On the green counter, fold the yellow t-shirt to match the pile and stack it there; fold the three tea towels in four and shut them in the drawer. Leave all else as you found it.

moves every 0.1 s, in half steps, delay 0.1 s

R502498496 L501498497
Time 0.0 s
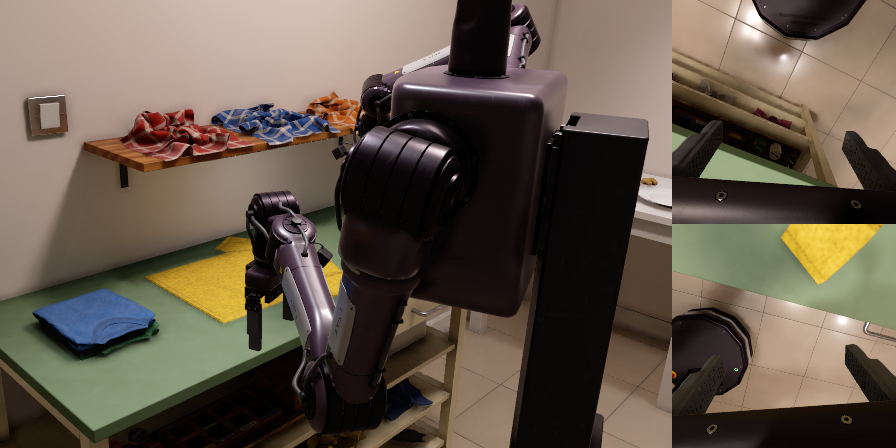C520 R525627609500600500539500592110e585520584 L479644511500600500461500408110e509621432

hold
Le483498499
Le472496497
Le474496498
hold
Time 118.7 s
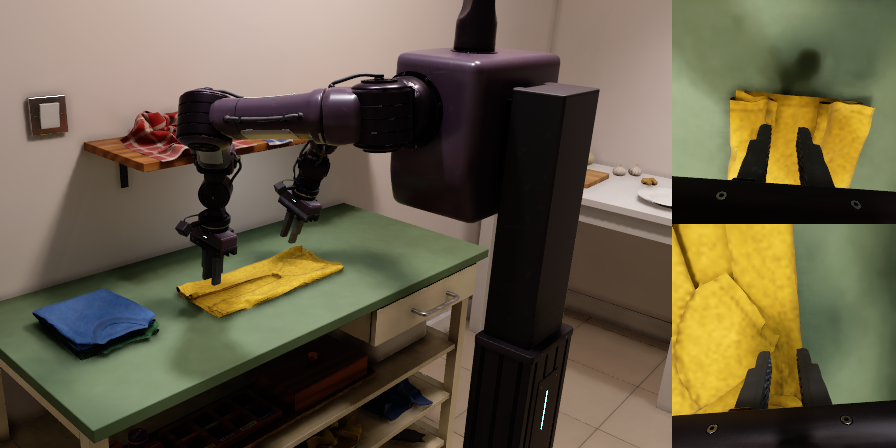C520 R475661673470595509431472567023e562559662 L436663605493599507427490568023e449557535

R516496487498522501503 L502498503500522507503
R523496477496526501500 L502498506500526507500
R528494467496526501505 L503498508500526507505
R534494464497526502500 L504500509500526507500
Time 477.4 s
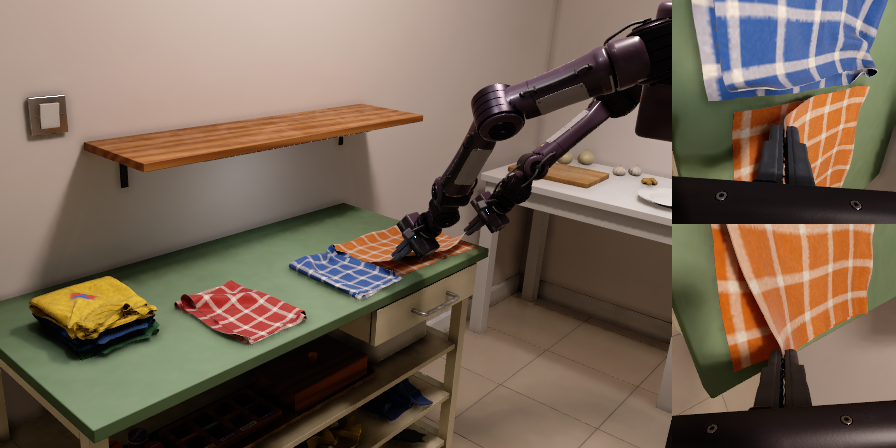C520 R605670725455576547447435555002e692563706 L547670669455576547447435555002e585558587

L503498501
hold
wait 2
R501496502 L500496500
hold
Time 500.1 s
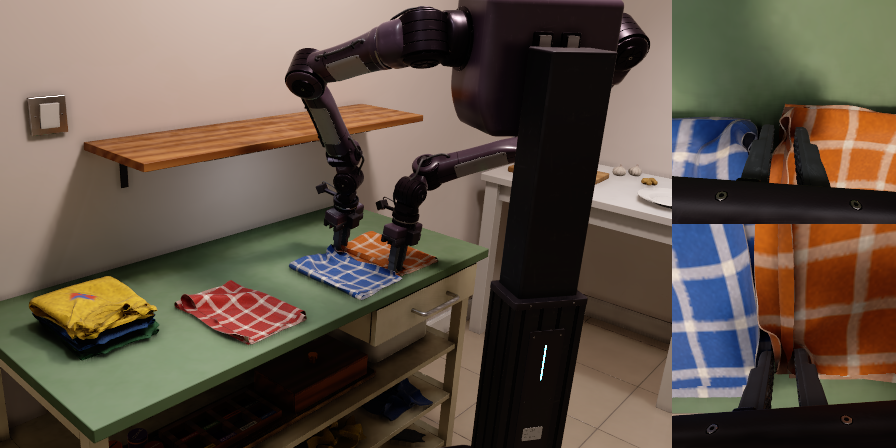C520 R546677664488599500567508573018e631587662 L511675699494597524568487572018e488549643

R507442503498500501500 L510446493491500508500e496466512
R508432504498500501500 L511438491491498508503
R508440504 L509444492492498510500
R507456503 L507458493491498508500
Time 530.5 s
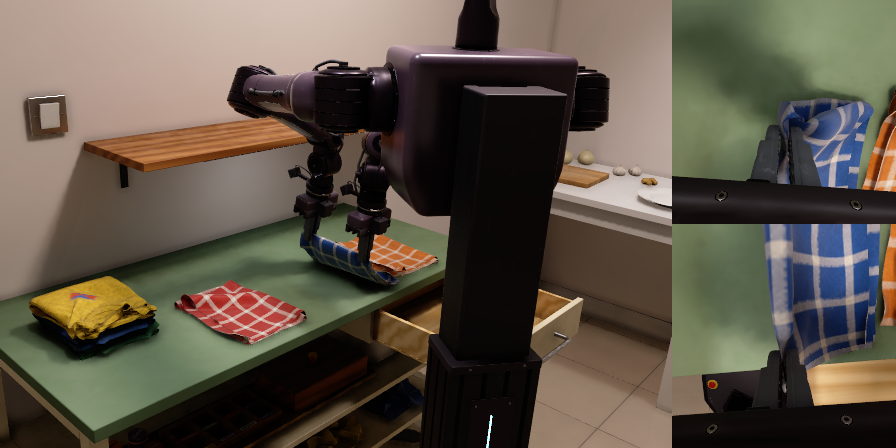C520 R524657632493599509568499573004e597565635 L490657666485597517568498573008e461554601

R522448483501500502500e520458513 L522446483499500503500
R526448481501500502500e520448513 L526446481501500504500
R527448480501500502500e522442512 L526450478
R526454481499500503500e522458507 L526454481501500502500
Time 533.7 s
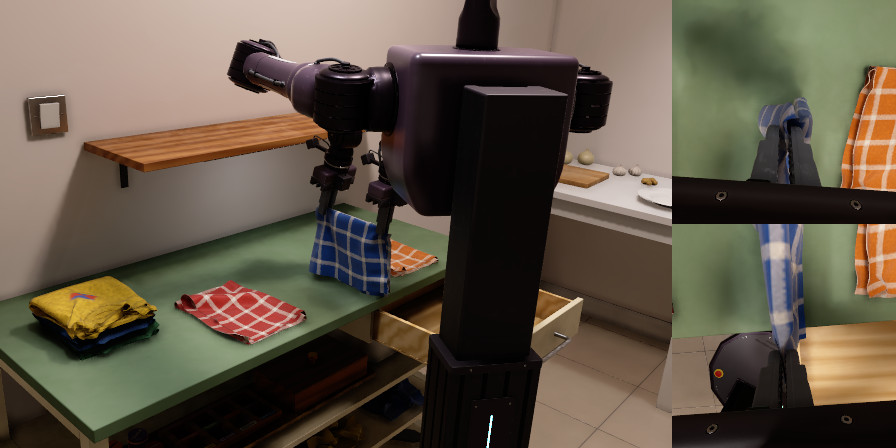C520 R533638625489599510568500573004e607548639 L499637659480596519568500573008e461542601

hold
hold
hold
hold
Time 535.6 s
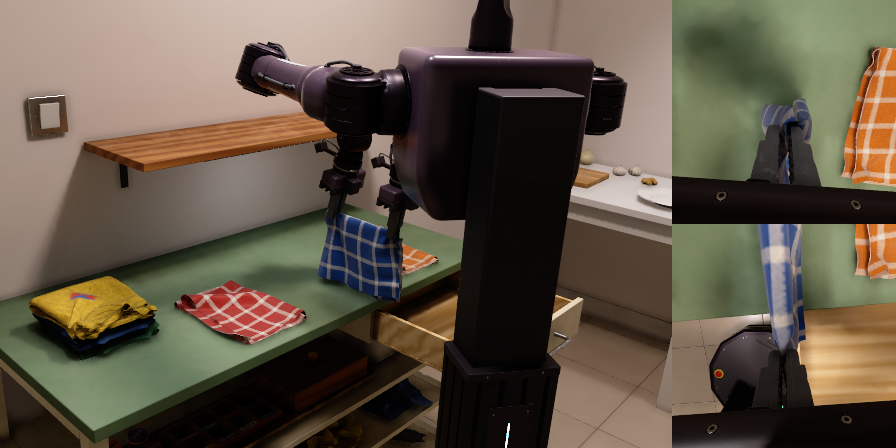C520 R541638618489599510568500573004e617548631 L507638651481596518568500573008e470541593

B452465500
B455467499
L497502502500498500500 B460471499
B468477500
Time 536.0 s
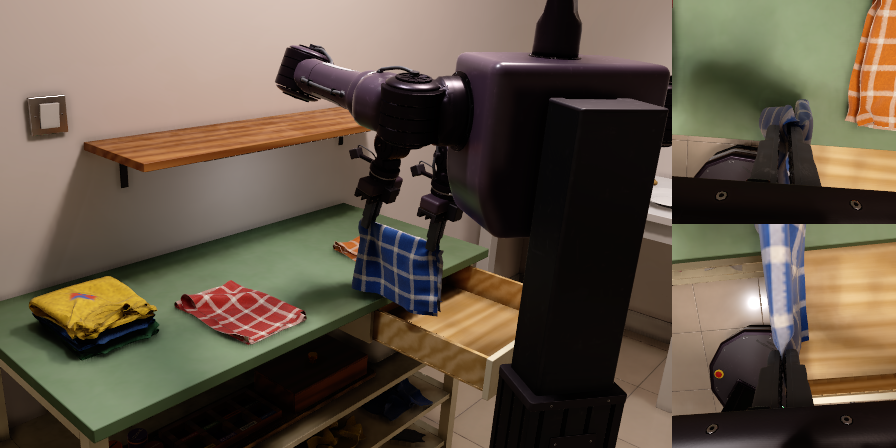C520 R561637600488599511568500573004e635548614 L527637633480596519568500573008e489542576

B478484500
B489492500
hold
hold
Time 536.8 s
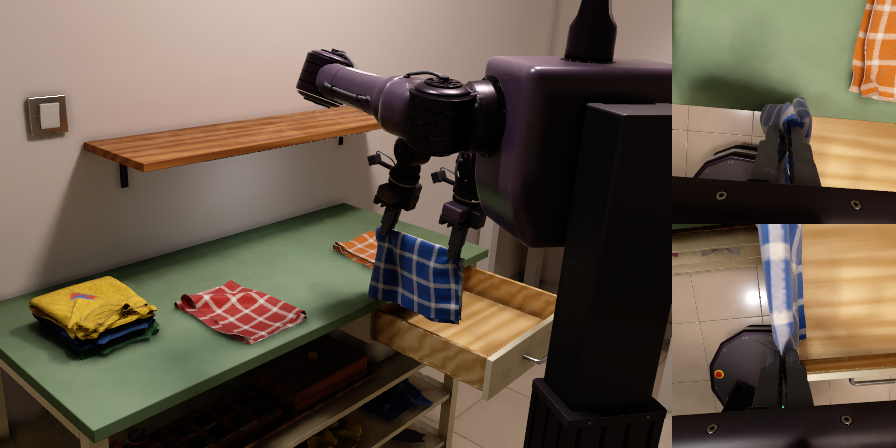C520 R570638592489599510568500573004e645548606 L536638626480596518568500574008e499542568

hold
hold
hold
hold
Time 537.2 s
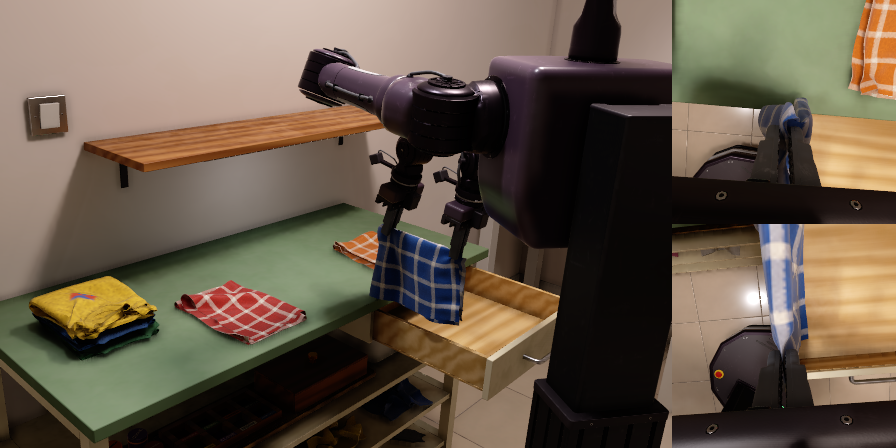C520 R570637592488599510568500573004e645548606 L536637625480596519568500574008e499542568

hold
R507500486 L506500487500500500500
R511504476499500498500 L511502476499500498500
R516508466498500497500 L516508466
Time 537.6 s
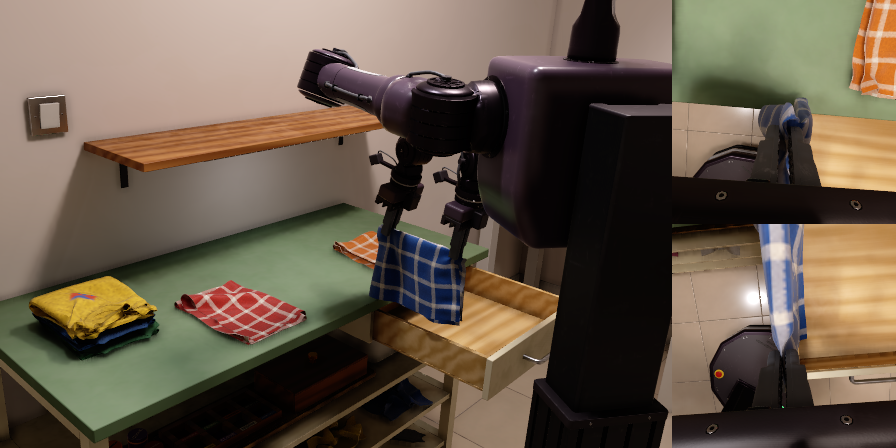C520 R571638591488599510568500573004e645548606 L537637624480596519568500574008e499542568

R517512457e492496498 L519512459499500498500e500498500
R515516461499500498500e486484497 L514516460496500498500e504490502
R512518468498500497500e487494499 L511518466e504496502
R507528478e490514499 L506528477497500499500e501510502
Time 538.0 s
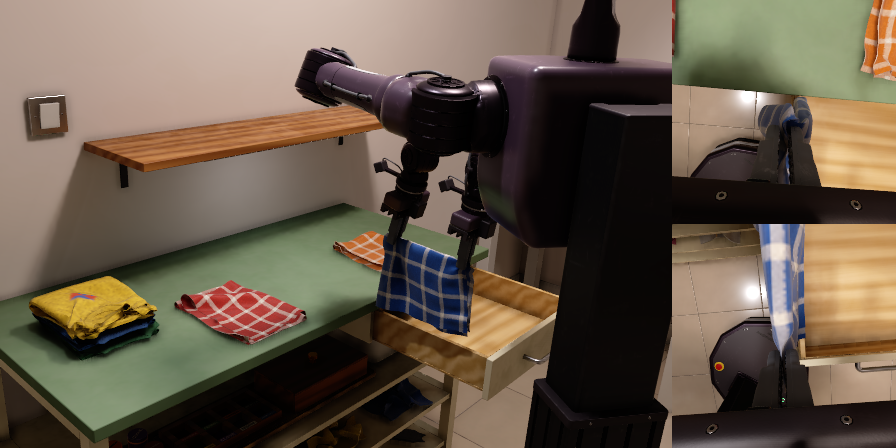C520 R574640583490599509568500573004e643547605 L539640617482597517568500574008e498541567

R503542486497500499500e492526498 L502542484497500499500e503522505
R501560490497500499500e496546498 L501560490497500499500e502540506
R502572492497500499500 L501574490499500498500e502552503
R503580491497500499500 L498580489498500497500
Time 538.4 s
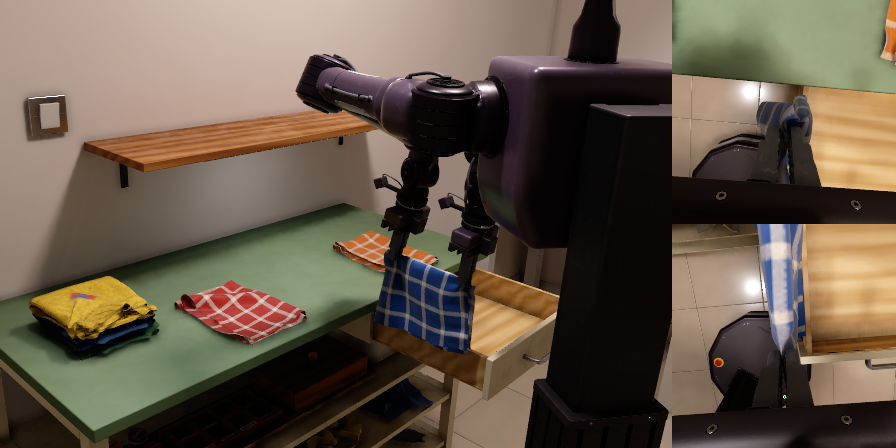C520 R574650580492599507568500573004e641553605 L540650613482597515568501574008e498546568

R502582492497500499500 L498582489
R501578494 L502578492497500499500
R502568496499500498500 L500570493
R504550495497500499500 L501550494499500498500
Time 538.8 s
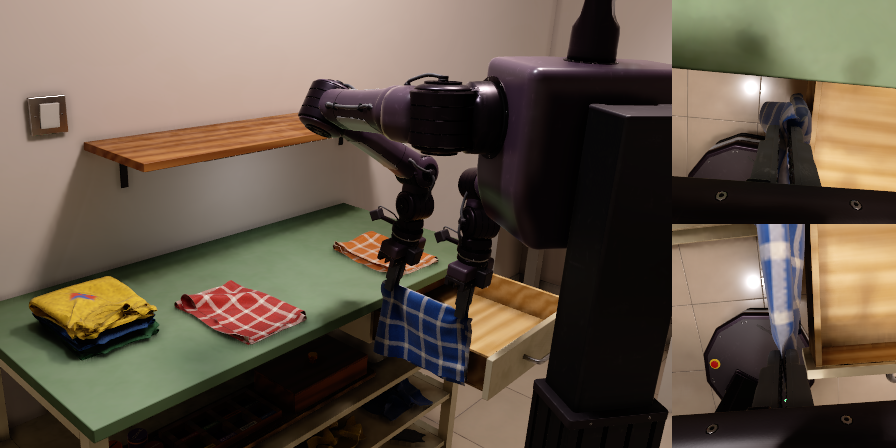C520 R574668579493600505568501573004e639565603 L539668611484598513568502574008e501557569

R502534496497500499500 L501532494499500498500
R501516497 L502514496
Re494496499
L502498499
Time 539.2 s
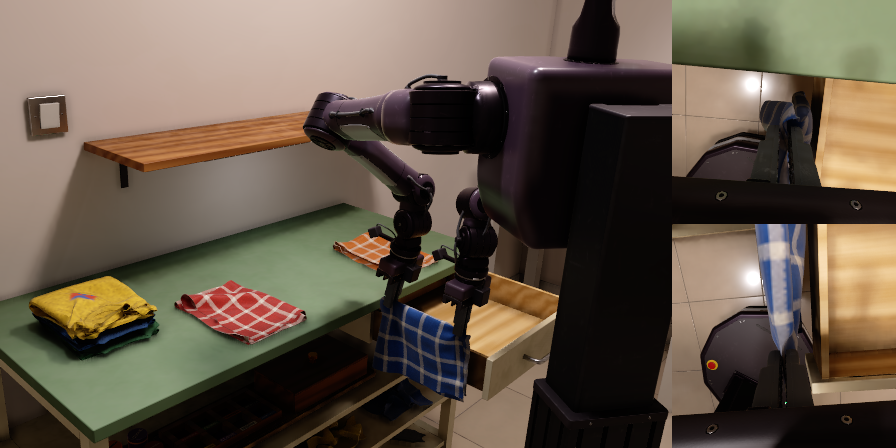C520 R574677578494600503568502573004e637570601 L539677611485598512568502573008e502562569

hold
hold
hold
hold
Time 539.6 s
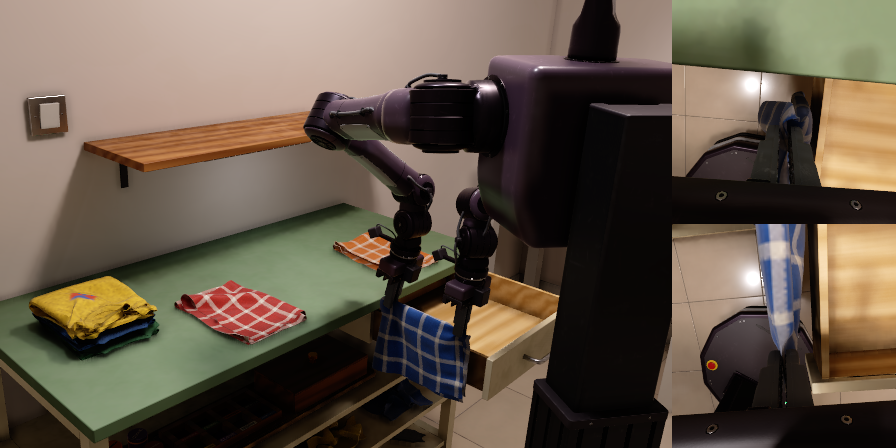C520 R574677578494600503568502573004e637569601 L539677611485598512568502573008e502562569

hold
hold
hold
hold
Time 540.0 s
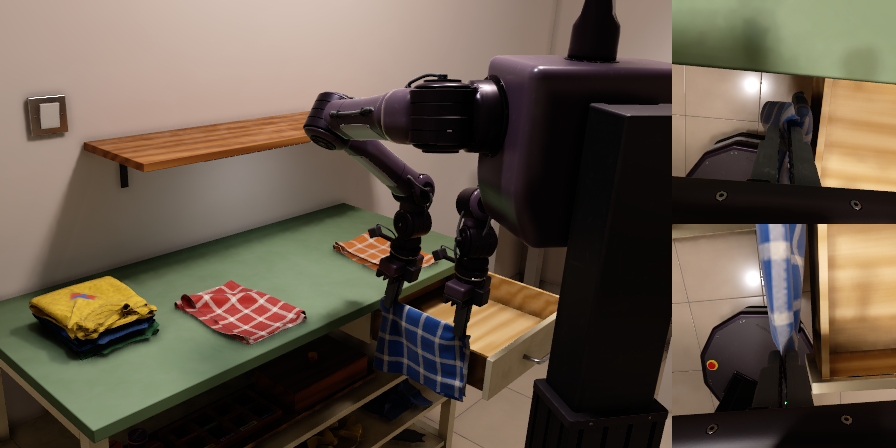C520 R574677578494600503568502573004e637569601 L539677611485598512568502573008e502562569

hold
hold
hold
B502497500
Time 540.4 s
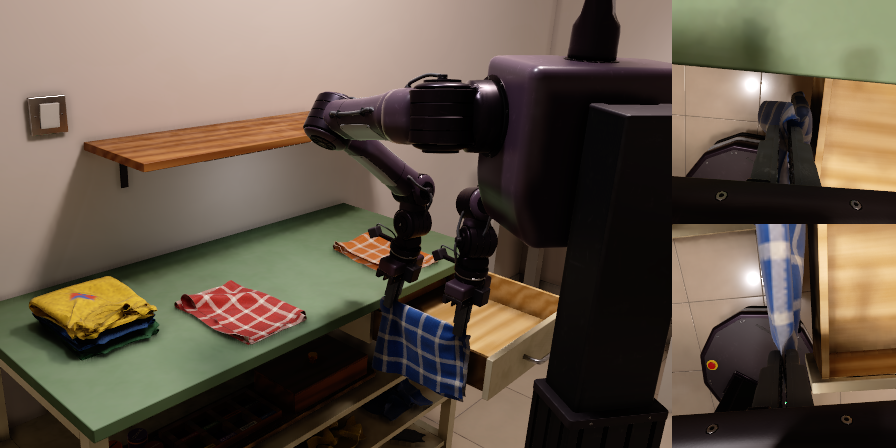C520 R574677578494600503568502573004e637569601 L539677611485598512568502573008e502562569

B508489500
B516477500
R508500504 B524466500
B529458500
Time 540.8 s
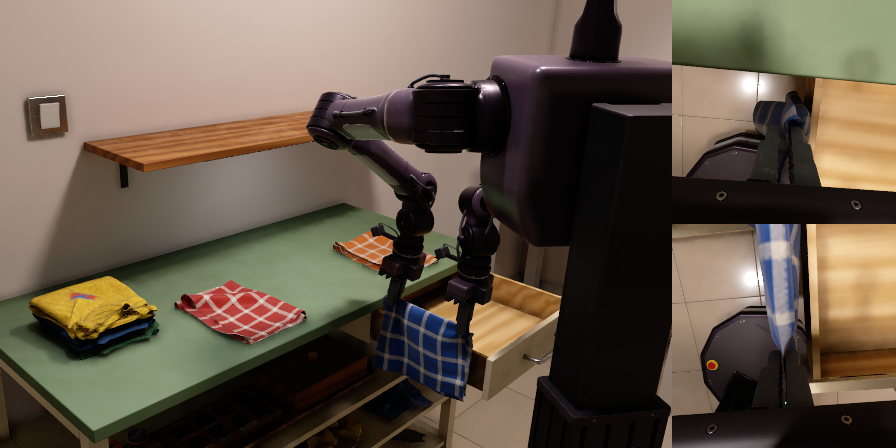C520 R577676581494600504568501573004e641569605 L542676614485598512568501574008e507562573

B532454500
B531455500
B528460500
B521469501
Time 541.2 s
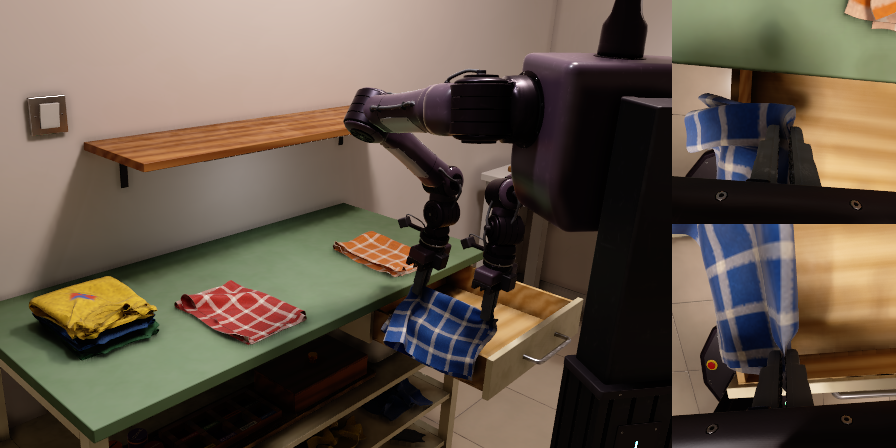C520 R595677600493600503568502573004e658569623 L560677633484598512568502573008e523562591

B513481501
B505493500
hold
hold
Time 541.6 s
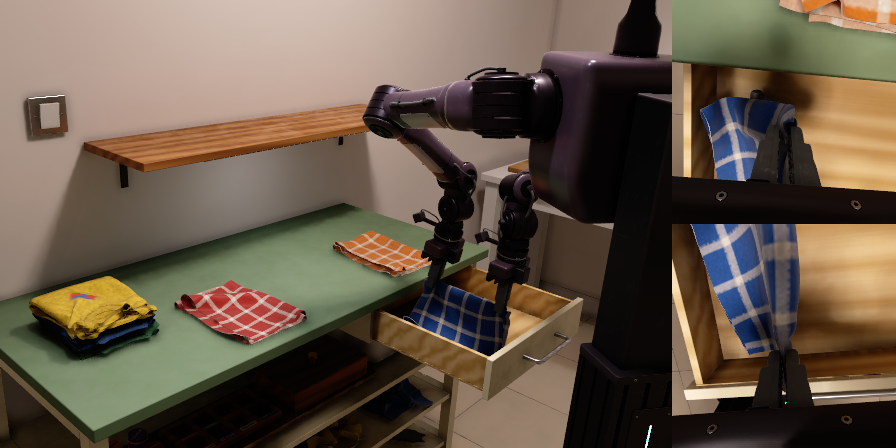C520 R603677608493600503568502573004e665569631 L568677641484598512568502574008e530562598

hold
hold
hold
hold
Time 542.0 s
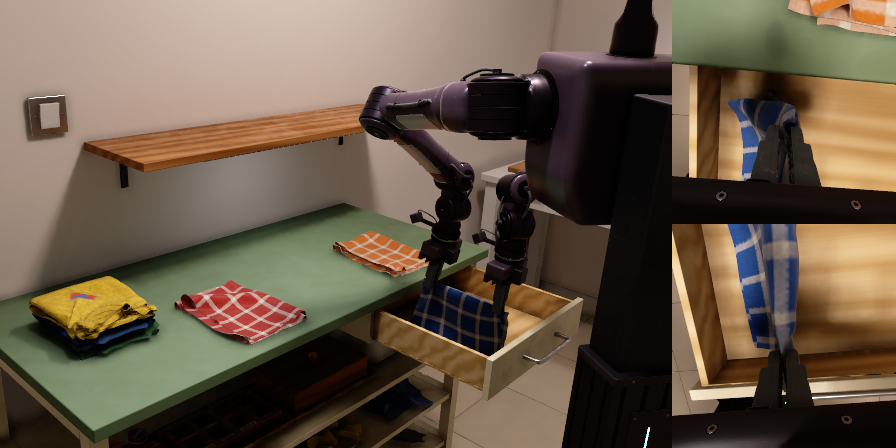C520 R602676607494600504568501573004e665569631 L567677640485598512568502574008e530562598

hold
hold
hold
hold
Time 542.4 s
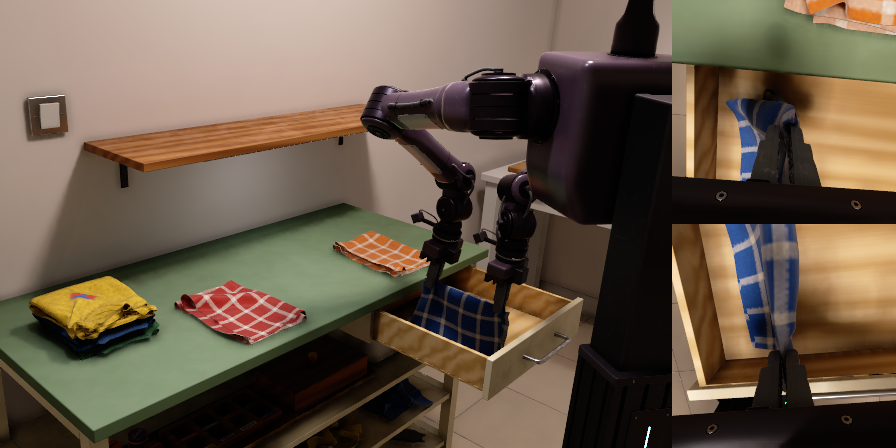C520 R602676608494600503568502573004e665569631 L567677640485598512568502574008e530562598

hold
B502497500
B509489500
B519477500
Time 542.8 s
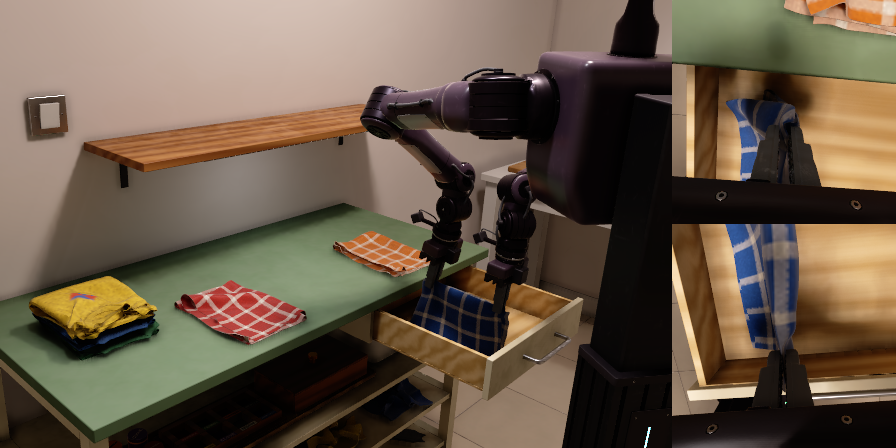C520 R602676608494600504568502573004e665569631 L567677640485598512568502574008e530562599

L508500504 B527467500
B533460500
B536457500
R501498497 B535457500
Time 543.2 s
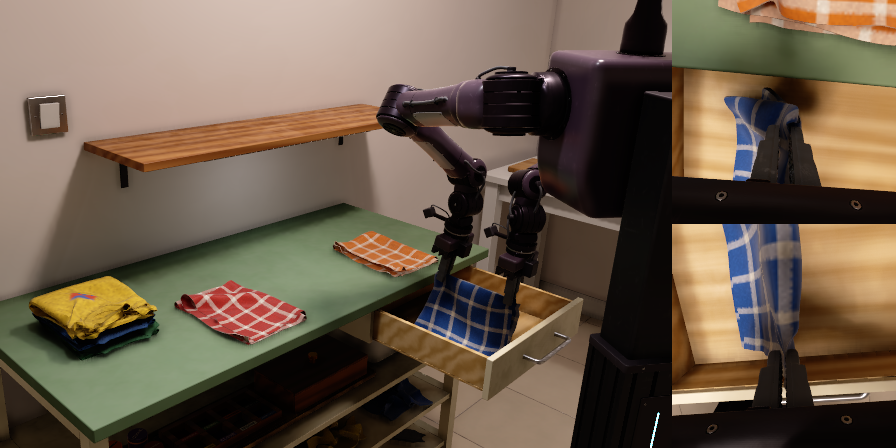C520 R613677622494600503568502573004e676569645 L578677654485598512568502574008e542562613

B531462501
B524470501
B515481500
B506493500
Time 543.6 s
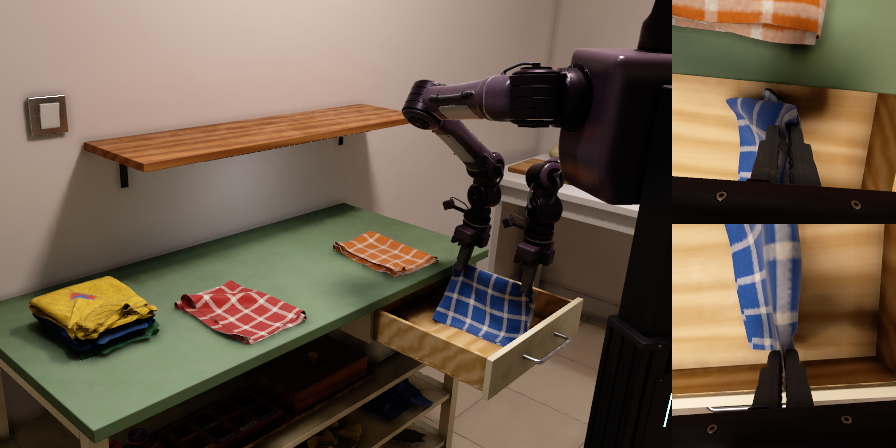C520 R627677639493600503568502573004e689569662 L592677671484598512568502574008e555562629

hold
hold
hold
hold
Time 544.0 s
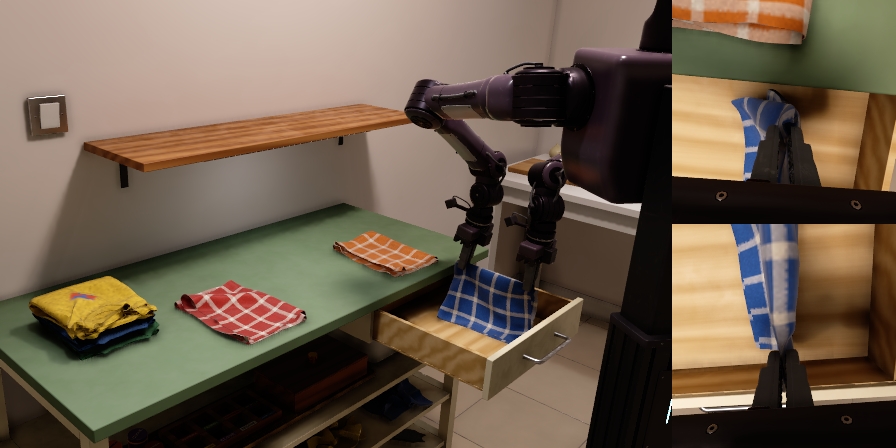C520 R628676640494600504568501574004e690569663 L593676672485598512567501574008e556562631

hold
hold
hold
hold
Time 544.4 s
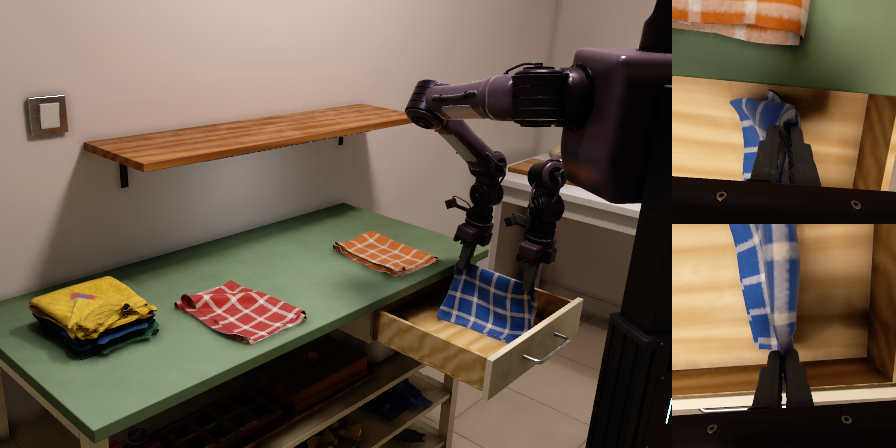C520 R628677641494600503568502573004e691569663 L593677673485598512568502574008e556562631

hold
hold
R515506509 L515504509
R529514519497500499500 L530512516499500498500
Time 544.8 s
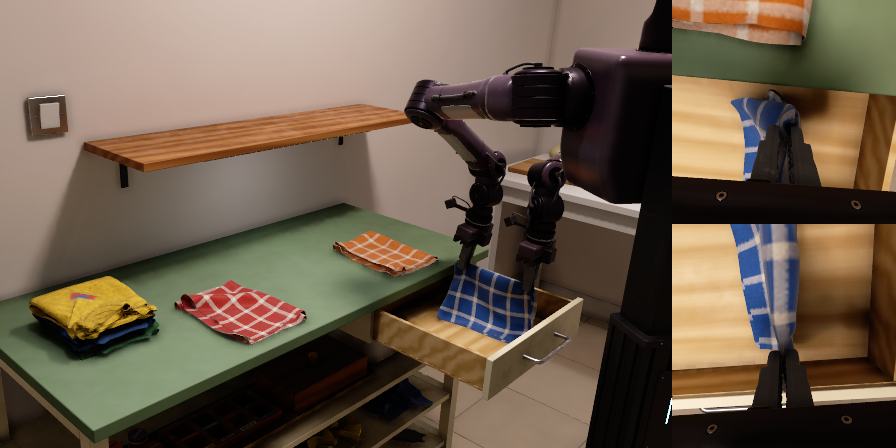C520 R628676640494600503568502574004e691569663 L593677673485598512568502574008e556562631

R539522527 L541518526497500499500
R545528532 L545524532497500499500
R542536535 L542532535
R535542532498500501500e523510499 L534540533498500501500
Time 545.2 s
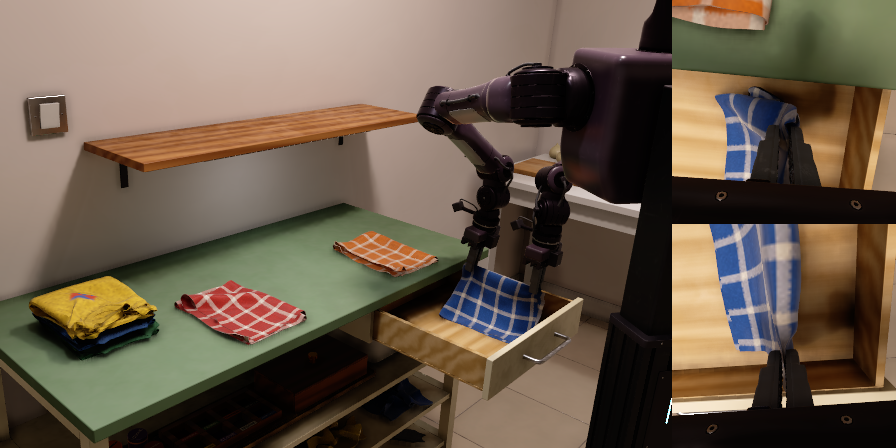C520 R636681646494600502568502574004e698570664 L601681678485598510568503574008e565566635

R530548528e515512497 L530546528
R524550525498500501500 L525550524499500503500
R520550520499500503500e517532489 L520550520
R518548517e519540485 L517548515
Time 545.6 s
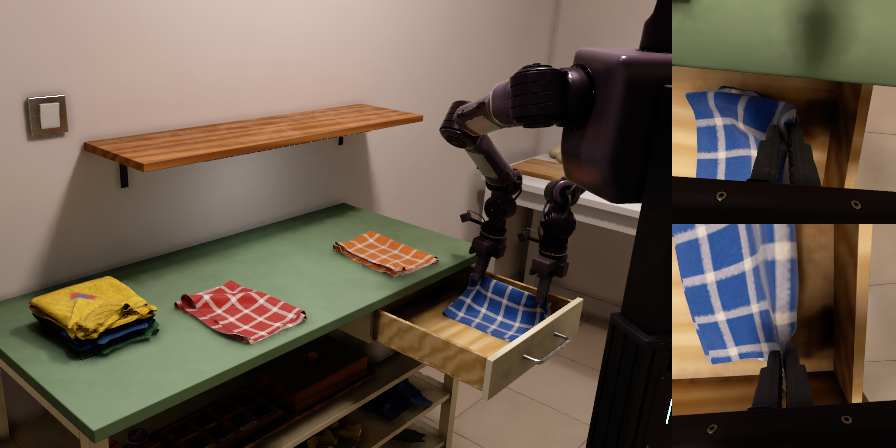C520 R642692653494600501568504574004e702573664 L607691685484598508567505574008e580575637

R515546512 L513546513
R511544509498500501500 L512544511
R507534507 L507534507500500500500
R505522504e501520490 L504520502
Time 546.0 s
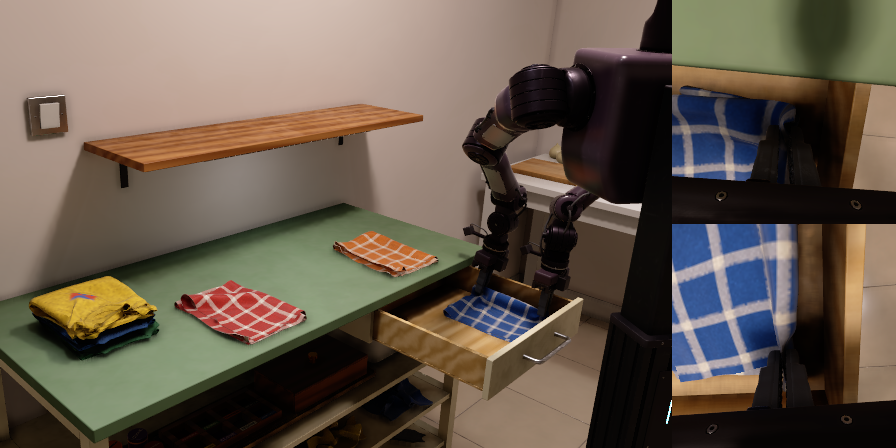C520 R646703656493600500568505574004e704581661 L611702689484598508567505574008e593584635

R502510499e502514492 L502508499
R502502499
hold
hold
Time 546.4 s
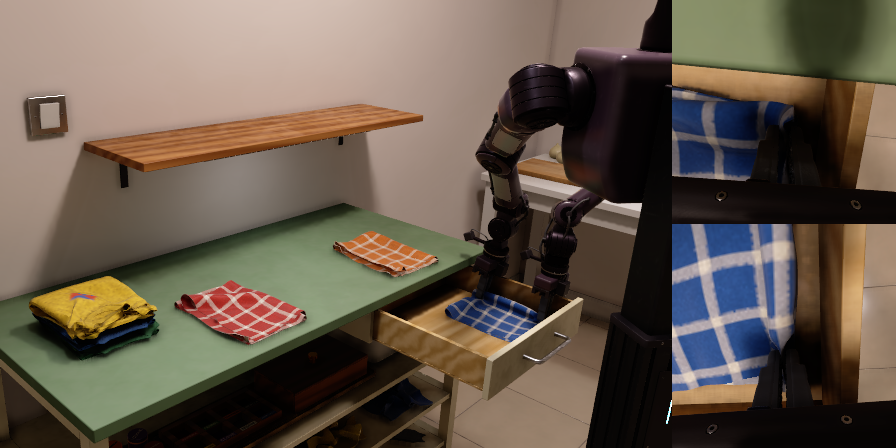C520 R646706657492600500568505574004e704583659 L612706690484598508567505574008e599587633

hold
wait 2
L497496495
hold
hold
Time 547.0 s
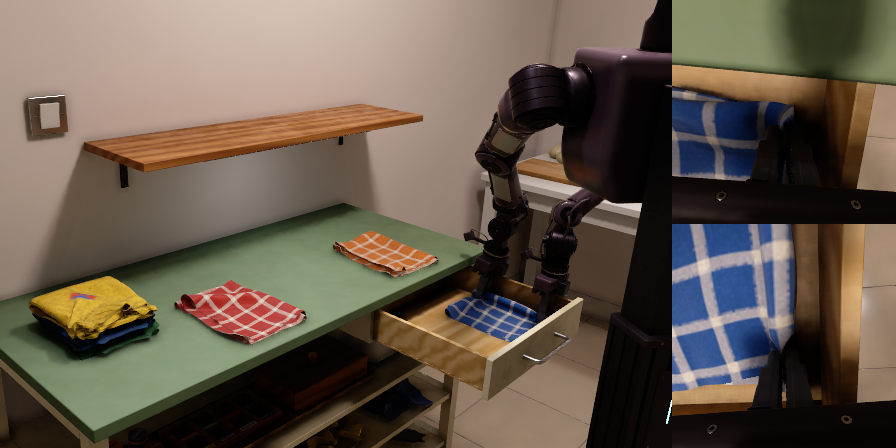C520 R646706657492600500568505574004e704583659 L611705690484598508567505574008e598587633

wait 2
R501500497500500500510
R499502498502500499507 L498498497500500500503
L498500497
R501500497500500500512 L499500496502500499509
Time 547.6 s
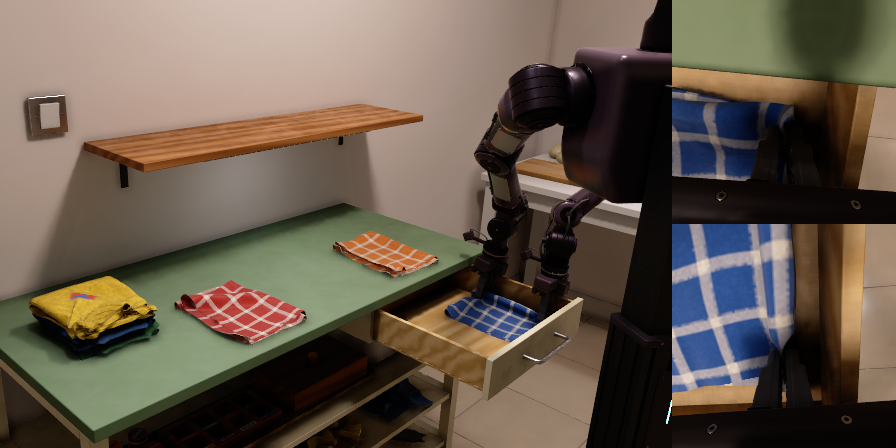C520 R646706657493600501568504574004e704583659 L611706690484598508567505574008e598587633

R502500499500500500500
R500500500502500499507 L499498498502500499506
R500500500 L502496499
R502498499503500498500 L502496499502500499500
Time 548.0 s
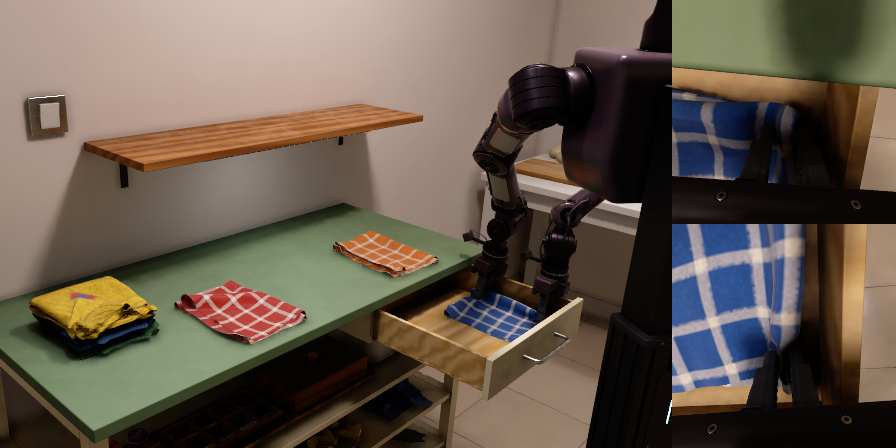C520 R646706657493600501568504574011e704583659 L611706690485598509567504574020e597587633

R504498502 L503496501503500498500
R502498503502500496500 L504496499503500498500
R503498505 L503496501503502498500
R501496502503502498500 L500494500
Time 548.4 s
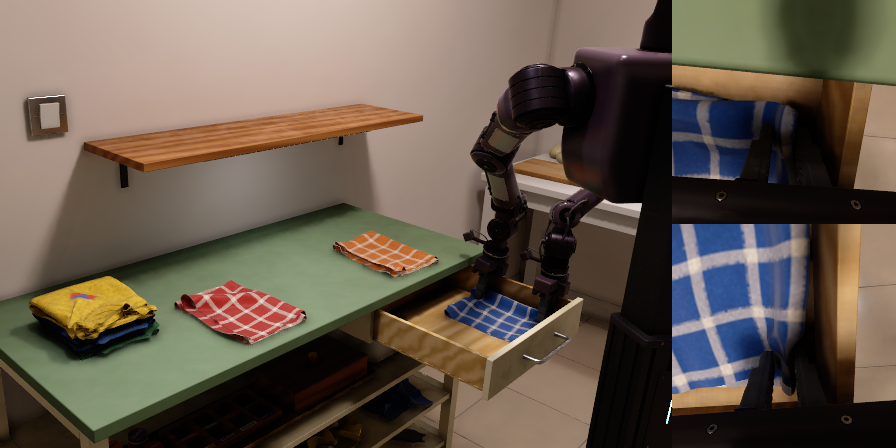C520 R647706658495600503568501574018e703583659 L612706690486598511568501574020e596586634

R502488499 L501486497502500499500
R499476496500500500503 L502476496e474492505
R499464498 L498464494e464484507
R498454497500500500504 L497454492499500498503e463472510
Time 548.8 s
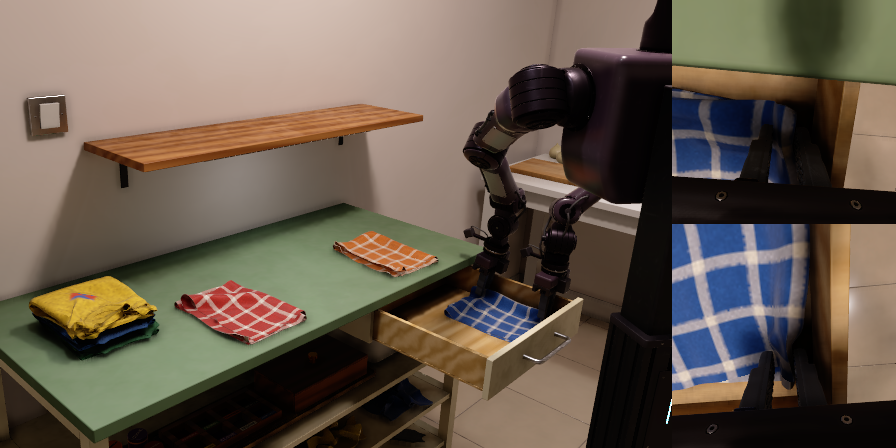C520 R647703658496600503568500573018e704582660 L612702690487598512568500573020e592585635

R497446495 L498446494
R495440496 L497444492500500500505
R494436494e510464515 L495438492
R488430493499500503506e505460516 L490432492499500503508
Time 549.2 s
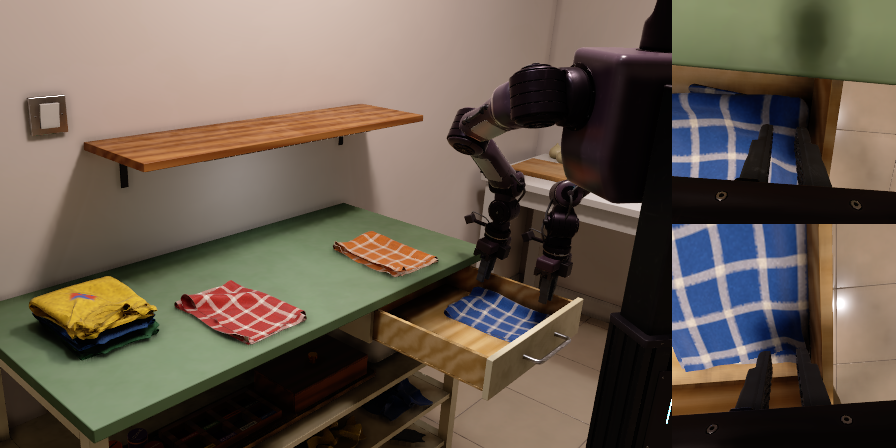C520 R646690658496600504568500573022e707576663 L612690689487598512568500573025e582577637

R481422493 L482422490498500504500
R478420493498500504500 L479420490498500504500
R484450494 L484448494
R496484498
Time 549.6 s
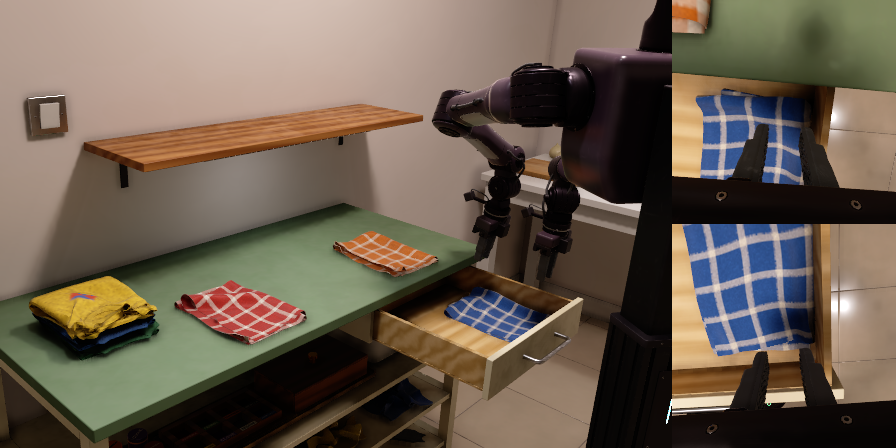C520 R642674657493600503568503573028e710567666 L608674688485598512568502573028e572567638

L501498497
hold
hold
hold
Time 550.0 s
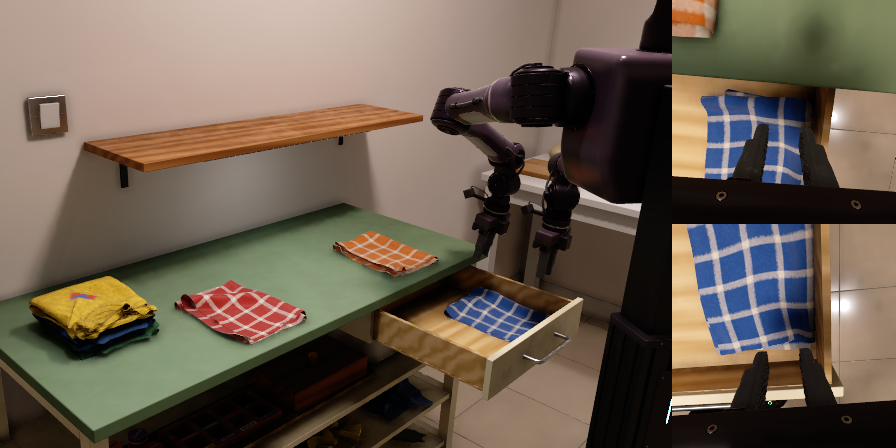C520 R642674657493600503568503573028e710566666 L608674688485598511568502573028e571566638

R498498497 L499500498
R497500495
L502500499
hold
